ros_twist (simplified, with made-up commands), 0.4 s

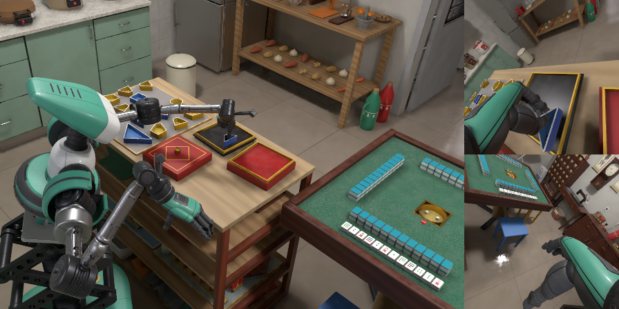R 393 -458 259, 1 1 -100, 94 -33 0, 96, tips 15 -12 123, 21 106 124, 4 106 125, -13 107 122, -28 104 102. L 711 247 72, 1 3 -100, -25 -97 -3, 0, tips 15 -39 124, 23 -51 126, 7 -52 125, -10 -42 56, -22 -42 51. Base. Camera 211 -1381 1194, 25 77 -58, 96 -26 6

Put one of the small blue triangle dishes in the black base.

right_twist: {linear: {x: 0.000, y: 0.000, z: 0.000}, angular: {x: 0.00, y: 0.00, z: 0.00}}
right_gripper: {position: 0.096}
right_thumb: {thumb_x: 0.000, thumb_y: 0.000, thumb_z: 0.000}
right_index: {index_x: 0.000, index_y: 0.000, index_z: 0.000}
right_middle: {middle_x: 0.000, middle_y: 0.000, middle_z: 0.000}
right_ring: {ring_x: 0.000, ring_y: 0.000, ring_z: 0.000}
right_little: {little_x: 0.000, little_y: 0.000, little_z: 0.000}
left_twist: {linear: {x: 0.010, y: 0.008, z: -0.039}, angular: {x: -0.05, y: -0.04, z: 0.01}}
left_gripper: {position: 0.000}
left_thumb: {thumb_x: 0.000, thumb_y: 0.000, thumb_z: 0.000}
left_index: {index_x: 0.000, index_y: 0.000, index_z: 0.000}
left_middle: {middle_x: 0.000, middle_y: 0.000, middle_z: 0.000}
left_ring: {ring_x: 0.000, ring_y: 0.000, ring_z: 0.000}
left_little: {little_x: 0.000, little_y: 0.000, little_z: 0.000}
cmd_vel: {linear: {x: 0.000, y: 0.000}, angular: {z: 0.000}}
